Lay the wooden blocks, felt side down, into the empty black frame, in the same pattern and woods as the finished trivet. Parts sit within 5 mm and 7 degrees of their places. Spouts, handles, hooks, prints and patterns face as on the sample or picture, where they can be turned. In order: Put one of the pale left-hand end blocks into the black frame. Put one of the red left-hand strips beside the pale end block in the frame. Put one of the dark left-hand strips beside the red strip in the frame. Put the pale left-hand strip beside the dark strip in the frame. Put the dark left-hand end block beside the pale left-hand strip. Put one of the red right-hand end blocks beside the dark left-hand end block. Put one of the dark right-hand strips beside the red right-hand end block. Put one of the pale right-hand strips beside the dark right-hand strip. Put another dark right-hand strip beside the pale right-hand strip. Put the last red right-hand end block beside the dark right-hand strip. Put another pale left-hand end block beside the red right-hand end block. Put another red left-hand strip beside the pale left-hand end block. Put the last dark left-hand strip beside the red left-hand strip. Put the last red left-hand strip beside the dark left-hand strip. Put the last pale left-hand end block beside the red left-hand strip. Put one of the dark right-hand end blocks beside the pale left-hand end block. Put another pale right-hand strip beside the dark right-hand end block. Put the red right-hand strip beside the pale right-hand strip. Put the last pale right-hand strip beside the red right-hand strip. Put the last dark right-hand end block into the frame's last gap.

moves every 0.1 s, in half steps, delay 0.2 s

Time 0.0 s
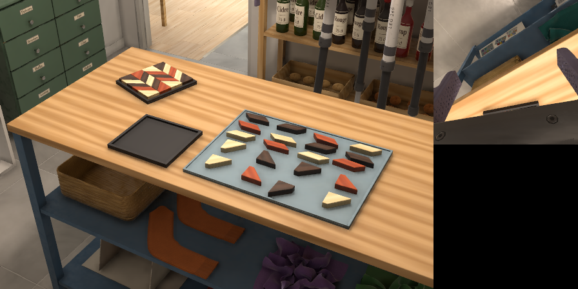C534 R522694768500600499562499422110e554650852

hold
B502499501
B508495505
B517490510
B526486514
B534482518
B541478523
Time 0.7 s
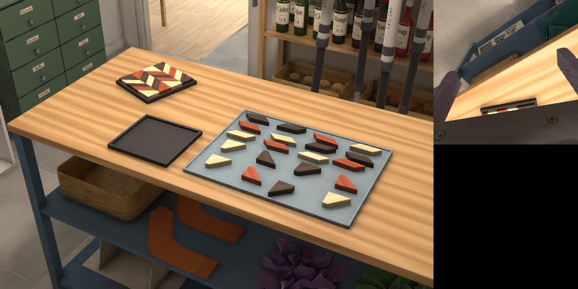C534 R519694765500600499564499423110e550650850

B547474527
B552472529
B556470531
B559468533
B562467535
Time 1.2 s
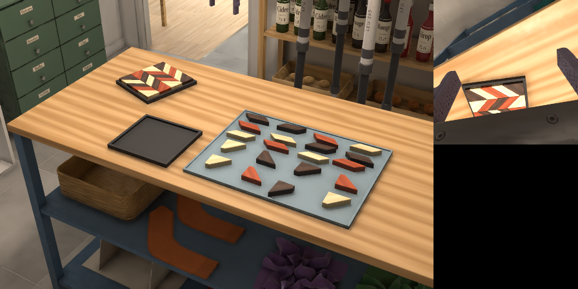C534 R499694745500600499571499429110e524650834

B562467535
B562468535
B559469533
B556470532
B552472529
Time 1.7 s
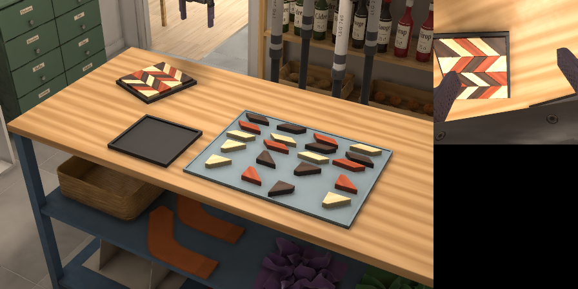C534 R476694716500600499579499439110e490650808

B547474526
B540478523
B533482519
B526486515
B518490510
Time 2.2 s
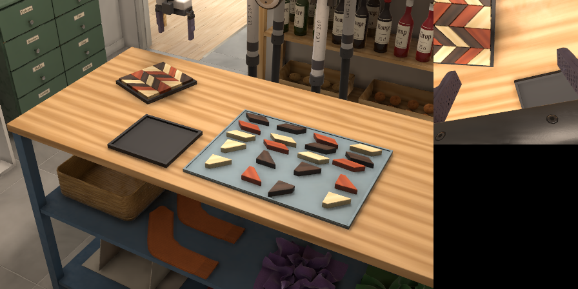C534 R461695691501600499585499447110e464650783

B509495505
hold
hold
hold
hold
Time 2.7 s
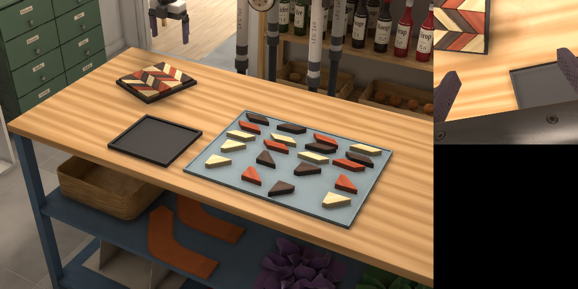C534 R458694685500600499586499449110e457650775

hold
hold
R501496498500504500460
R503494495500510500460
R510492485500526500460
R516494477500540500500
